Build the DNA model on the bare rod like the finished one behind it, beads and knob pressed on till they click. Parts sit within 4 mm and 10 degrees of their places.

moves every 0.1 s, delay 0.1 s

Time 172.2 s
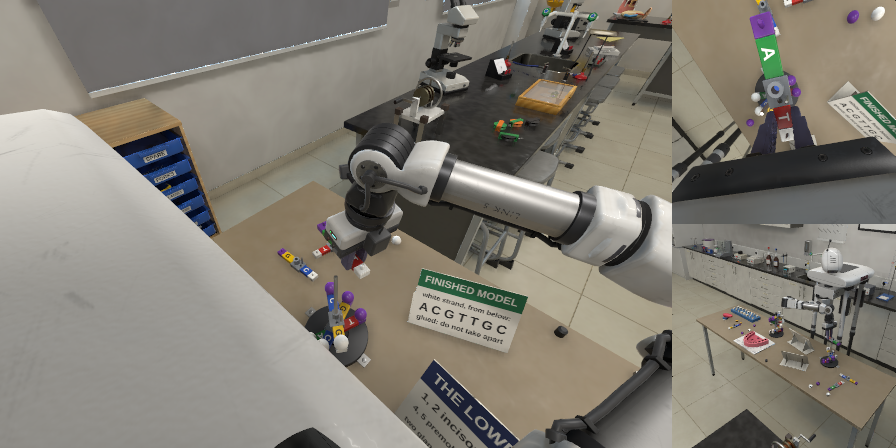C543 R509602330490598514582500557021e590554277 E544543

R491498468499486501500
R493502480499490500500
R496503490500494500500
R498502496
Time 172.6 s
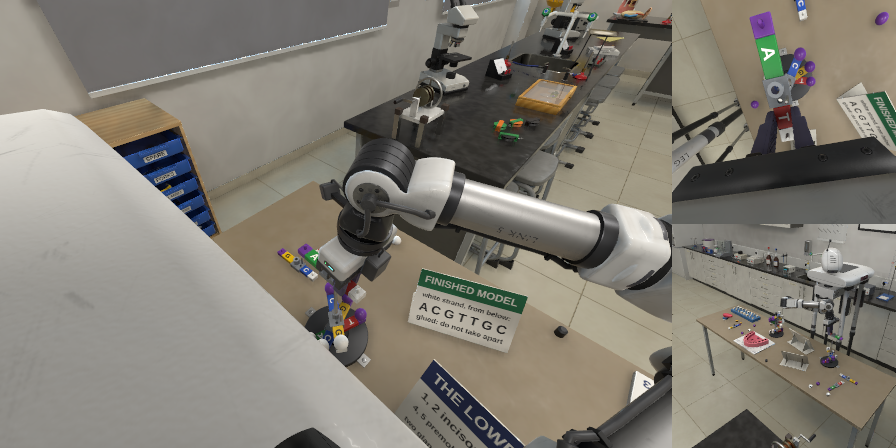C543 R505602318488598512570500572021e592556273 E544543

hold
hold
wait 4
R503501504500499500500
R506503507499499499500
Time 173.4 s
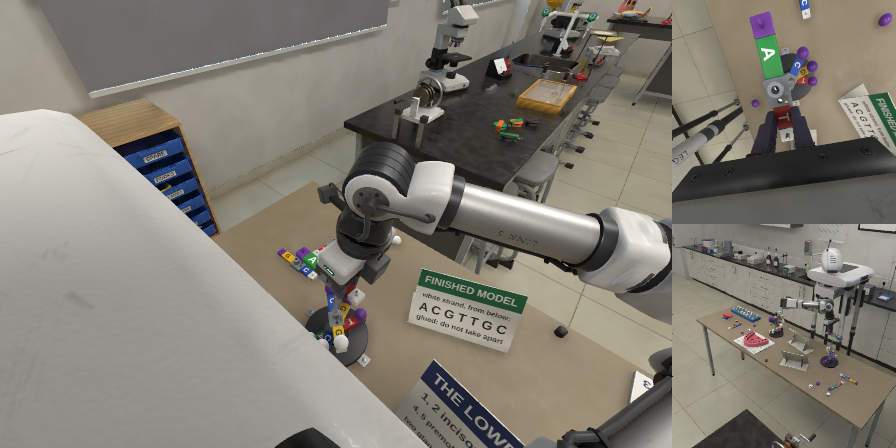C543 R505602318487598512569500572021e593557273 E544543

R508507509
R507510509499499499500
R505510506500499499500
R502508503
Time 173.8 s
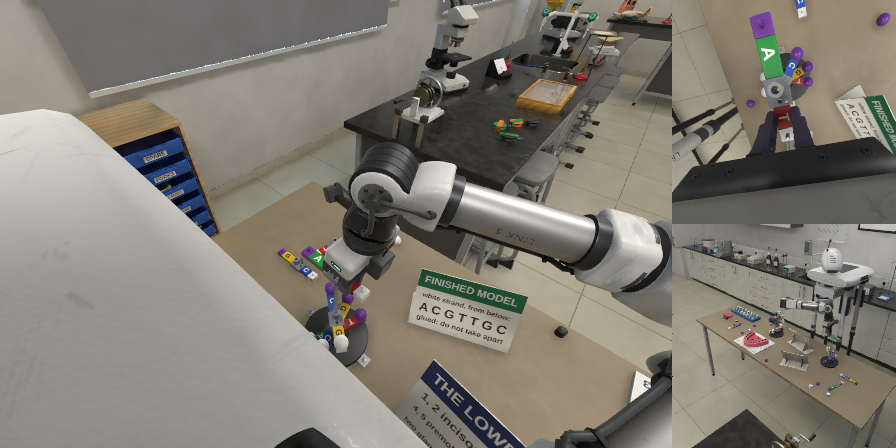C543 R508605321488599510568500573021e593558273 E544543

R500508500
R500508500
R500509500
R500509500
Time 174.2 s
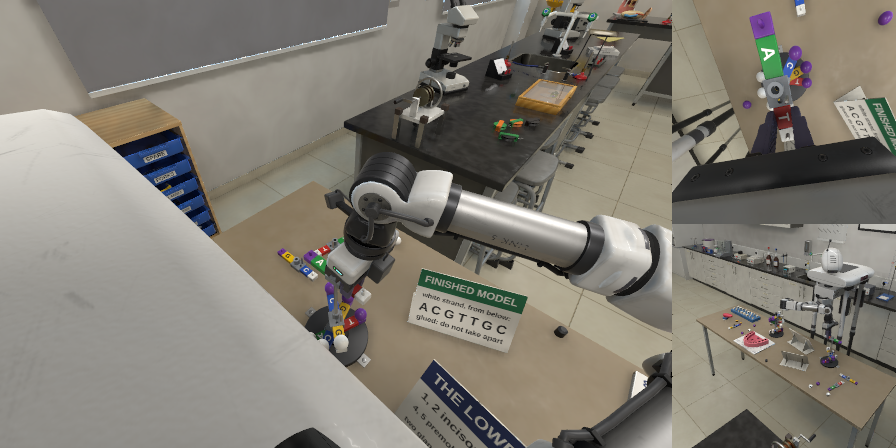C543 R508608322489599511568500573021e593560273 E544543

hold
hold
R500500500
hold
R500501500
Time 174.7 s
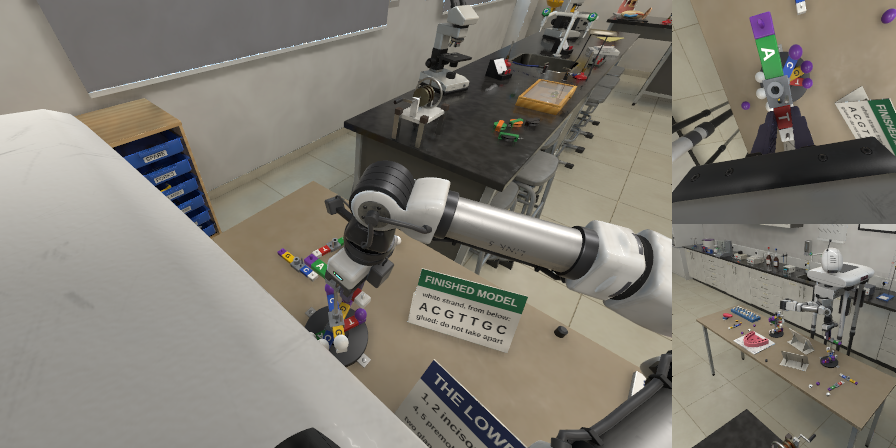C543 R508610322489599511568500573021e593561273 E544543

R500504500
R500509500
R500518500
R500526500
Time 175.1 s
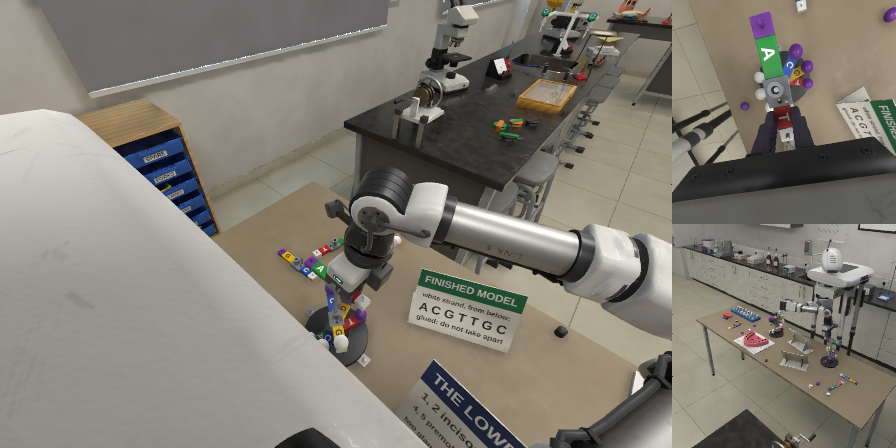C543 R508613322489599511568500573021e594561273 E544543

R500535500
R500540500
R499538500
R499531500e499517504
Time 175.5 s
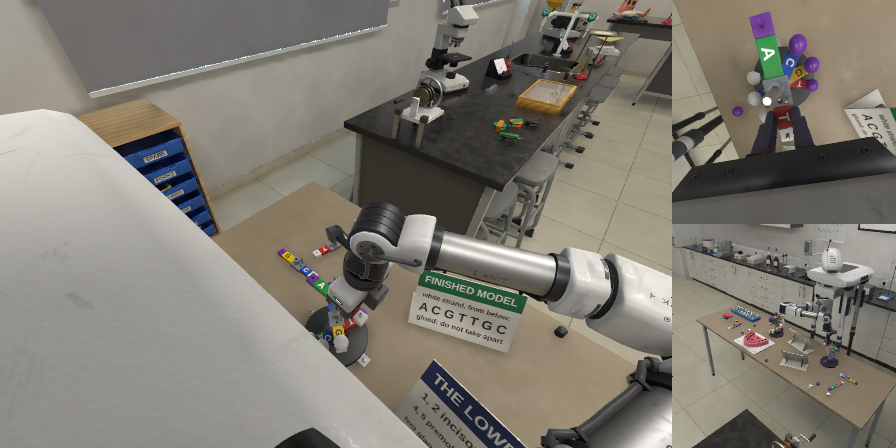C543 R508628321489599510568500573021e594567274 E544543

R499522500e499513503
R499516500e501510501
R500511501
R499509501
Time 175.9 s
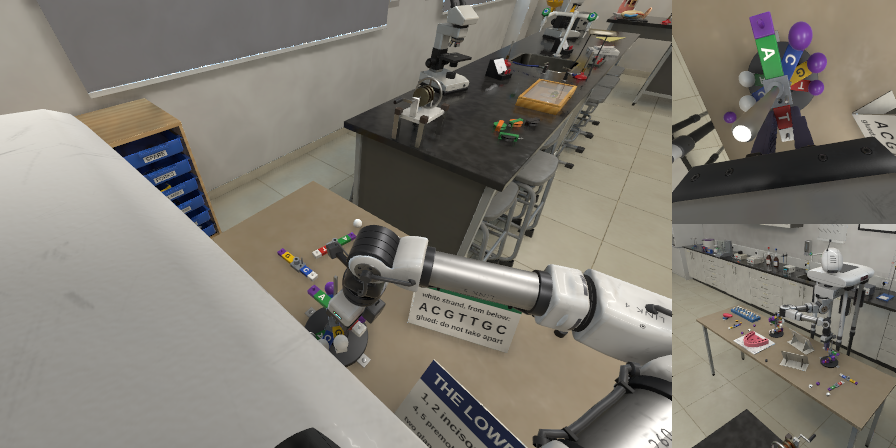C543 R508637321489599511568500573021e594573275 E544543

hold
hold
R500503501
R500501501499500499510
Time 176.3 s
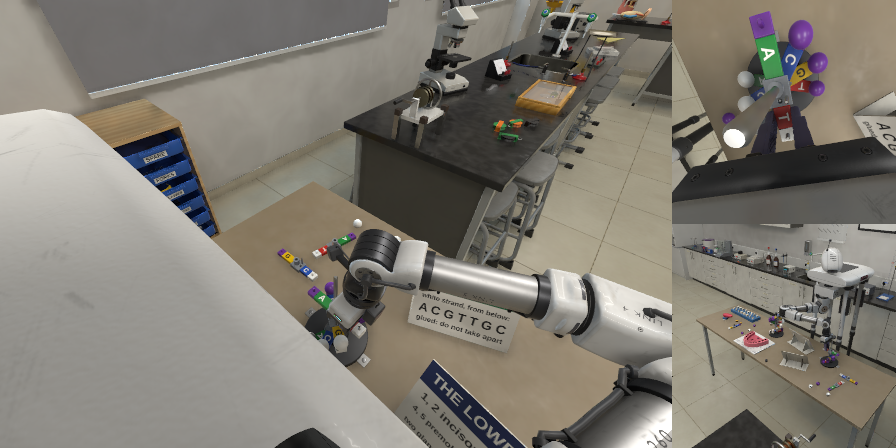C543 R508638322488599511568500573021e595574275 E544543

R499501501499500499506
hold
R499501501
R500500500
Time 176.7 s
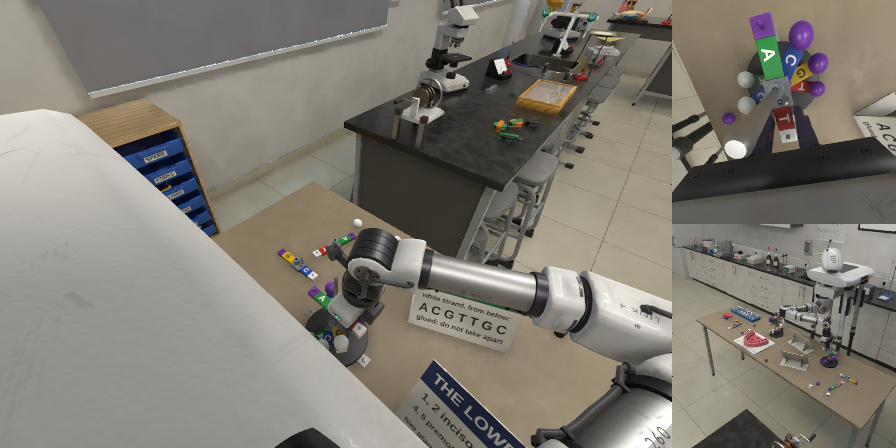C543 R508638322489599511568500574027e594574275 E544543

hold
hold
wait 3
R501495499
R503490498500500500521
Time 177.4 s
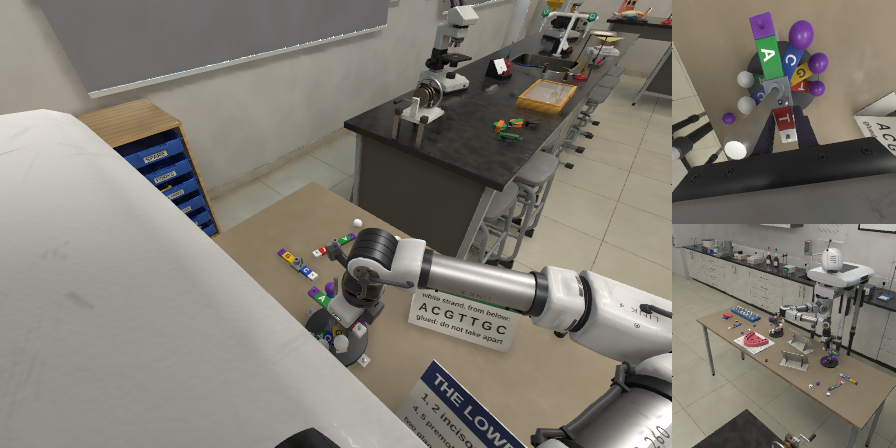C543 R508638322489599510568500574027e594574276 E544543

R506482496
R510477497500501501500
R515478506501501502500
R520484518501501502500
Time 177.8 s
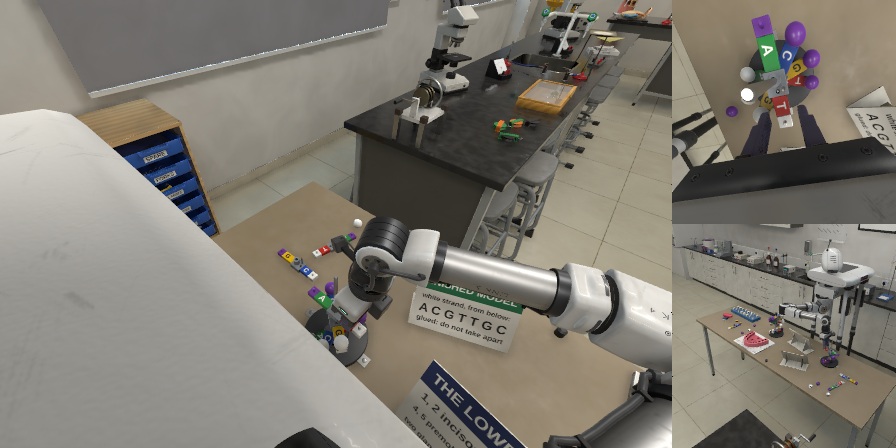C543 R511630321488599511568500573045e596570272 E544543

R525493531501501502500
R528500541502502502500
R527506548502502502500
R525509551502502502500
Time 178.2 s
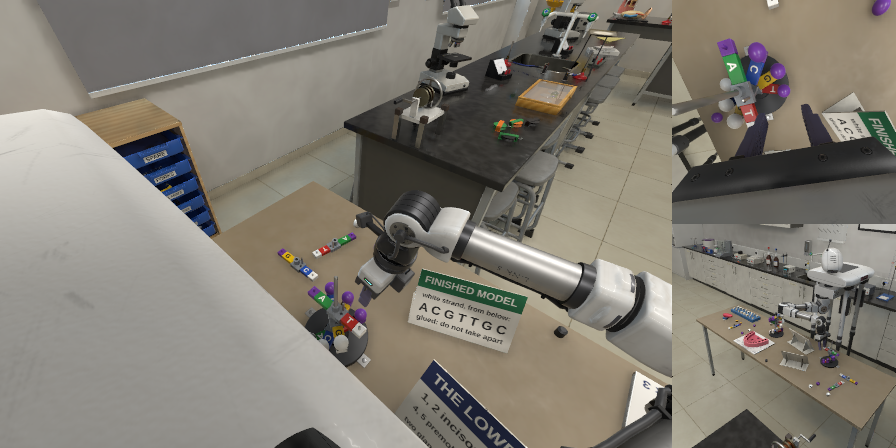C543 R522627334486598513570501572048e597571267 E544543

R522511553502502502500
R519511554502502502500
R514511555503501502500e489515526
R510512556503501502500
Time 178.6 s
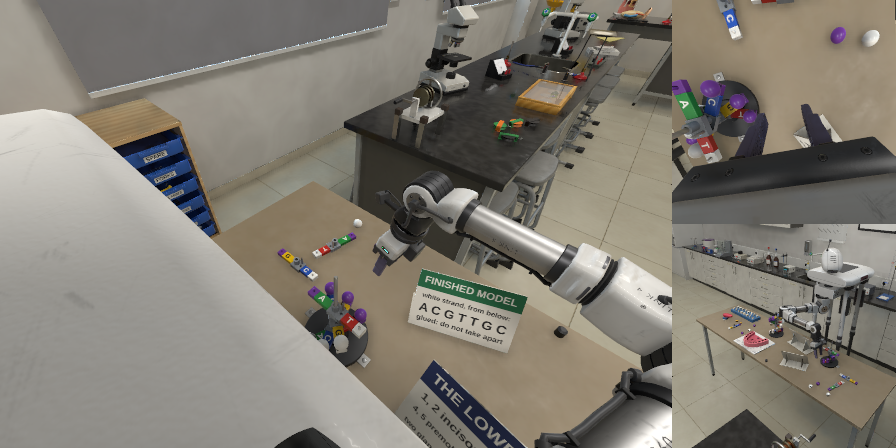C543 R531632356483597516571501570048e595575274 E544543

R505513557502502501500
R500512558502502501500
R494512558503502502500
R490512557
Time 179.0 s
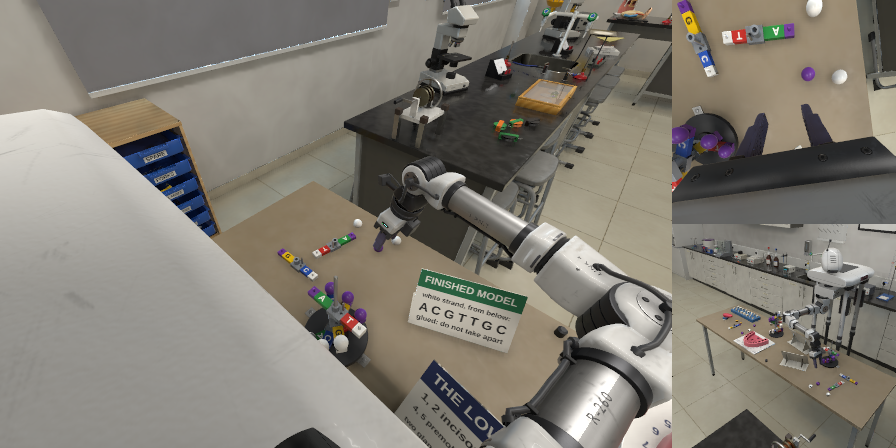C543 R533636379481596519573501569048e588580288 E544543

R486513556502502502500
R483514555503502502500
R481515553
R480516550503501501500
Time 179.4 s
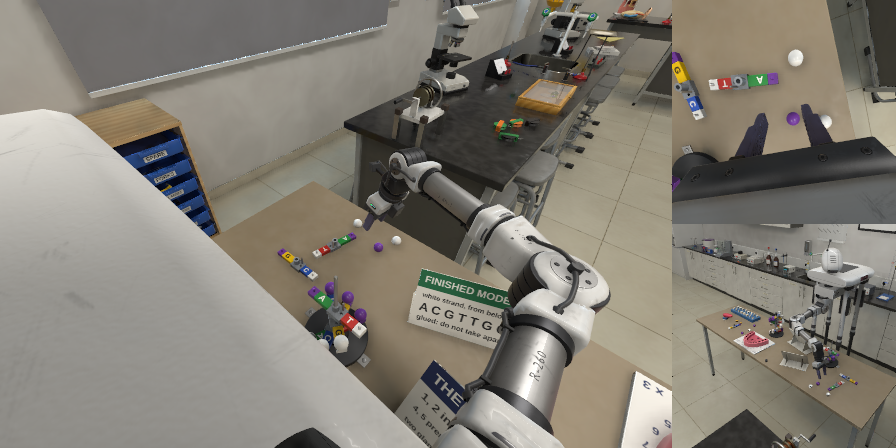C543 R528642402479595522574501567048e574584303 E544543

R480516543503502501500
R484517533502502501500
R489514521502501501500
R493511511
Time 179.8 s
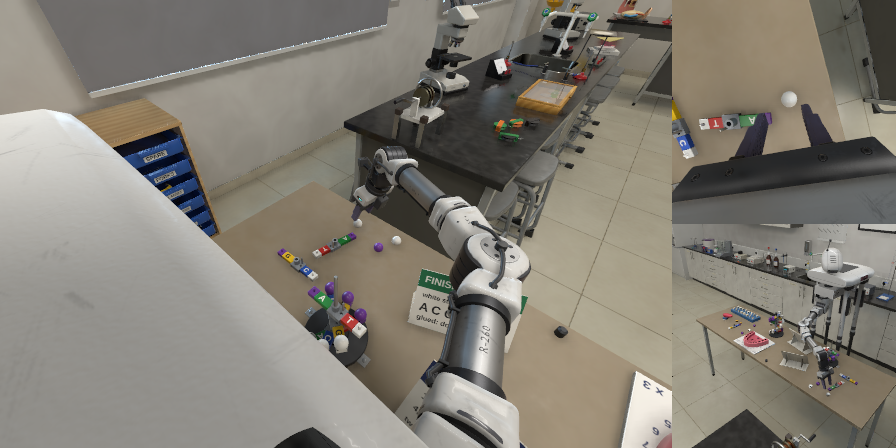C543 R522648418477594524575501566048e557588316 E544543

R497506504
hold
hold
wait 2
R500502502
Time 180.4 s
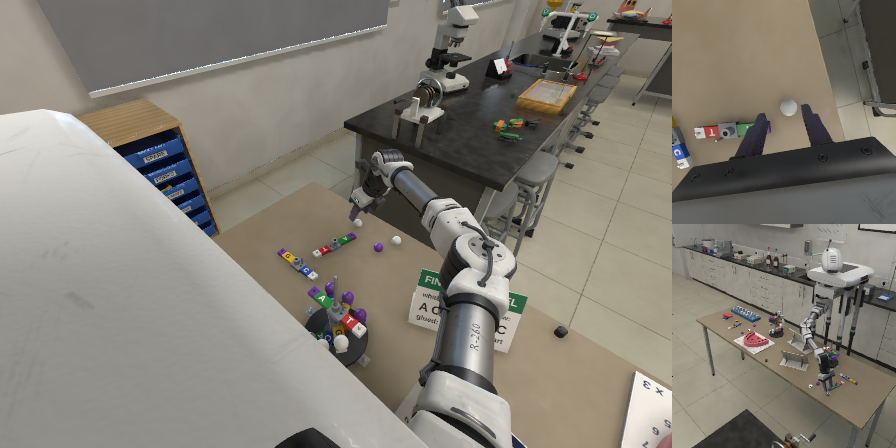C543 R521650420477594526575500566048e554589317 E544543

R500506504
R499512506
R499517507500501500500
R499520505
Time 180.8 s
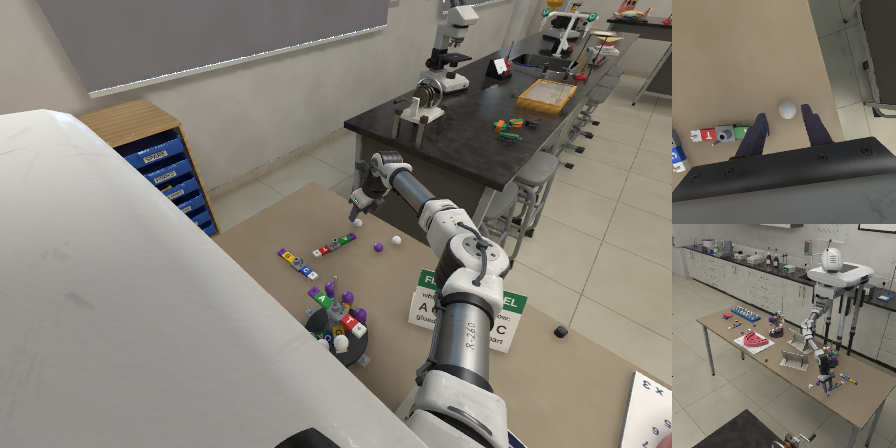C543 R521653421477594526575500566048e551590318 E544543

R500520503
R500516501
R500510500
R500505500
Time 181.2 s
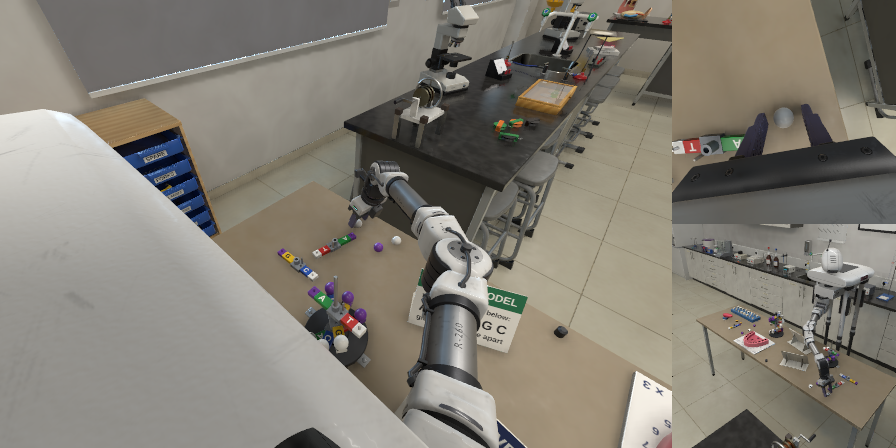C543 R521660423477594526576500565048e548594319 E544543

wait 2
R500500500500500500460
R500500500500500500460
R500500500500500500460
hold
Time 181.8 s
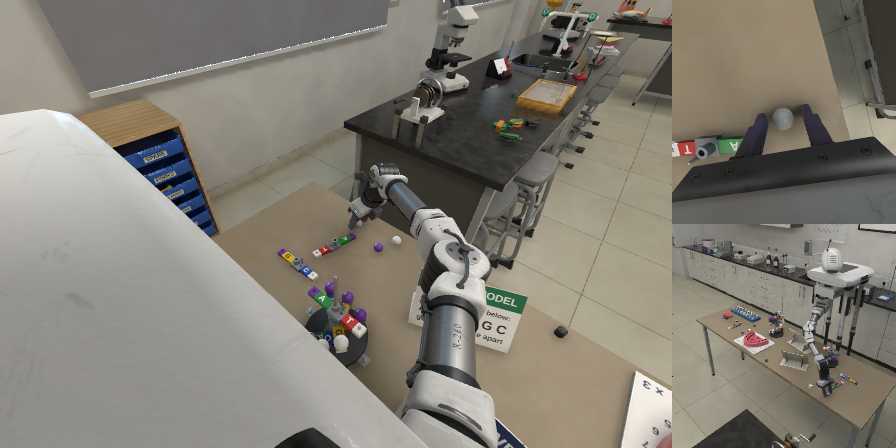C543 R521662423478594526576500565048e547595319 E544543

R500500500500500500460
hold
hold
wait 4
R500495500500500500508
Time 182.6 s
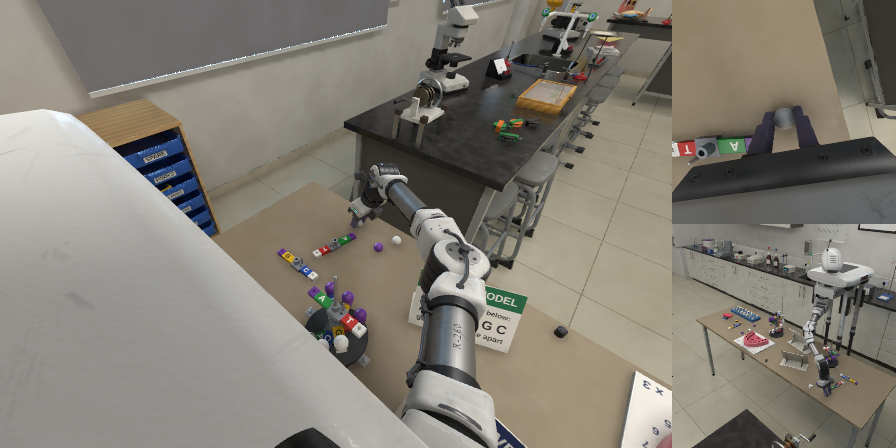C543 R521662423478594526576500565027e547595319 E544543

R500488499
R500478496500497500500
R499470489500494500500
R499466475500491500500
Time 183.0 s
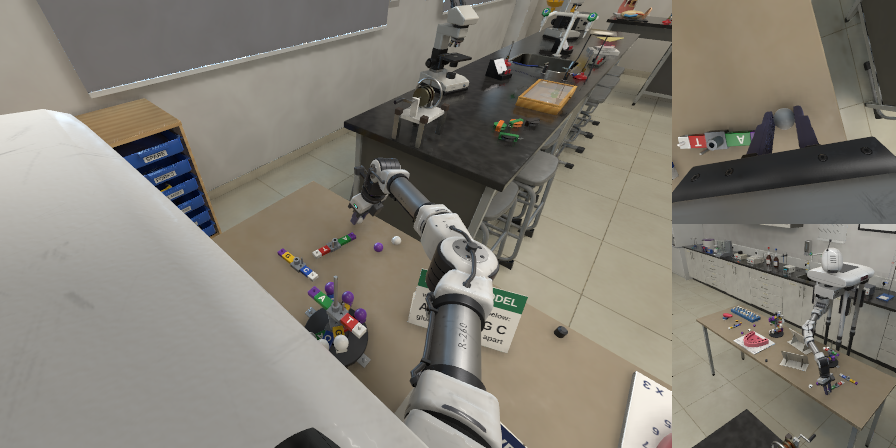C543 R521655421477594525574500567028e549593319 E544543

R499467461500489500508
R500471450500488501500
R499476445500488501500
R499480443499488501500
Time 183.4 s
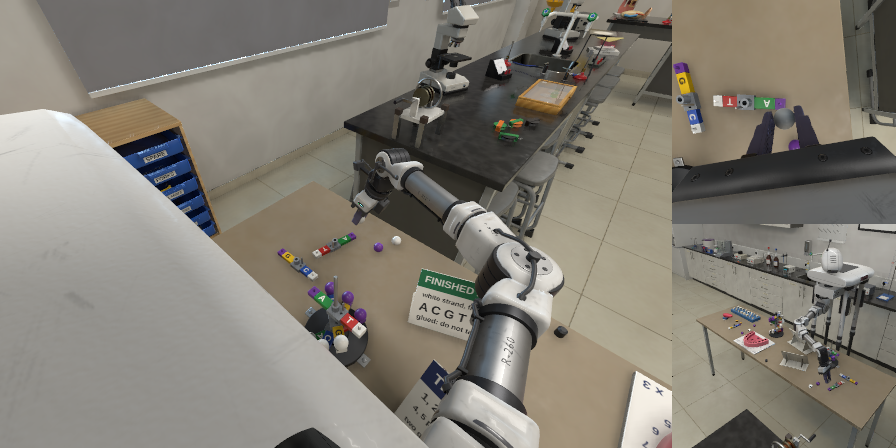C543 R520643405473594522563499577028e565587310 E544543

R498482442499488500500
R498484441499488500500
R498485441499488500500e529500465
R499486441499488500500e525501467
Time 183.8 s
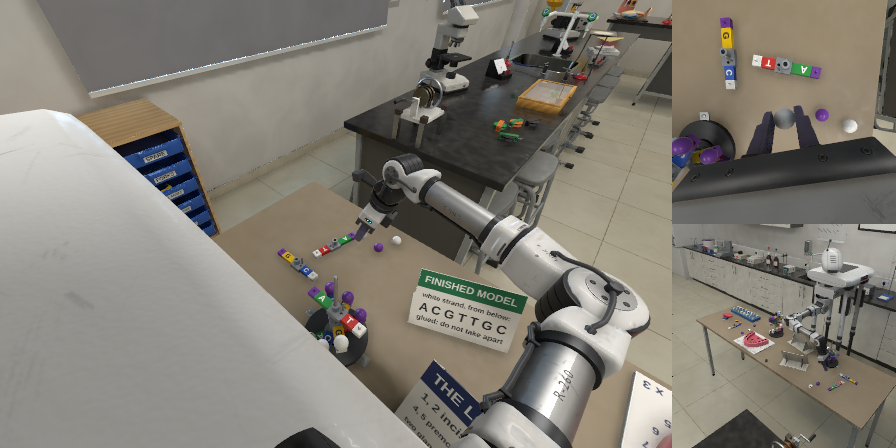C543 R519636381470594518550499587028e581584296 E544543

R499487442500489501500e523499466
R499488441499489500500e521497466
R499487441499489500500
R498487441500488500500
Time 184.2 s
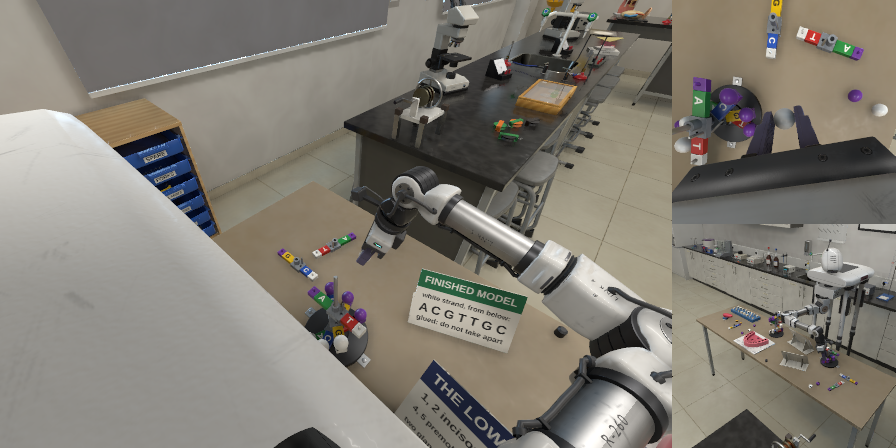C543 R518631357468594512536500593028e591584282 E544543

R499487441500488501500
R499487442499488501500
R499488444499489500500
R498491450499490500500
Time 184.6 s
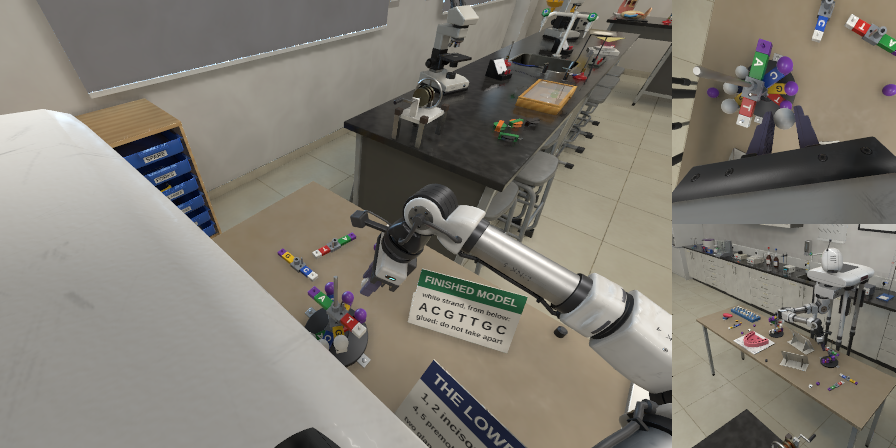C543 R517626333466594507520500598028e598583267 E544543

R499495459499491500500
R499499473499493500500
R499503485500495501500
R499503493
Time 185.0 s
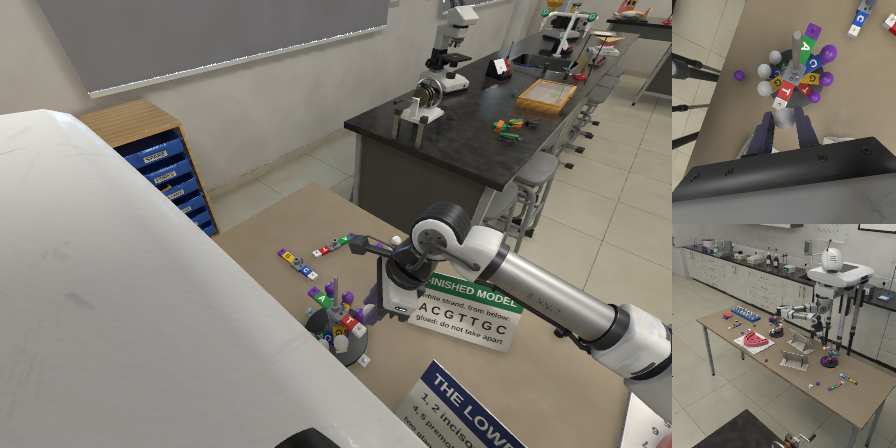C543 R516624318466594503509500600028e600583256 E544543

hold
hold
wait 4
R496502500500500499490
R492505500
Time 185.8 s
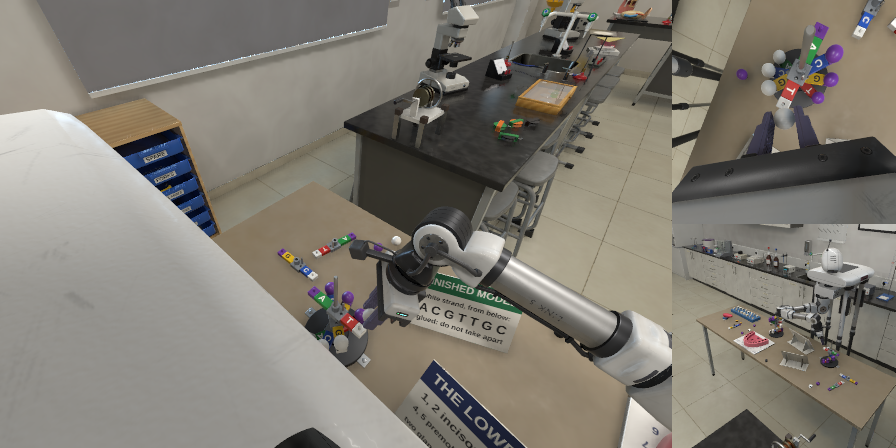C543 R516625317465594503508500600028e601584255 E544543

R489511500
R490516500
R494517499
R498514500500500501500
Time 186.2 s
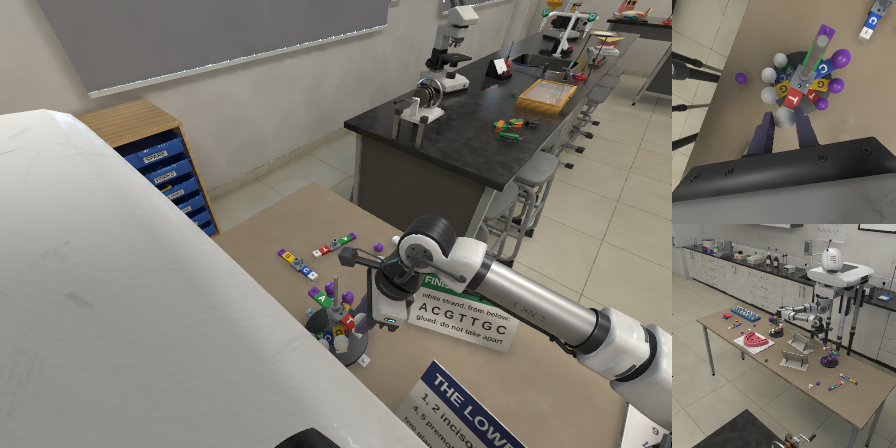C543 R512630317466594503508500600027e600585258 E544543

R500511500501500502500
R501509500503500503500
R501509499503500503500
R500510500503500503500
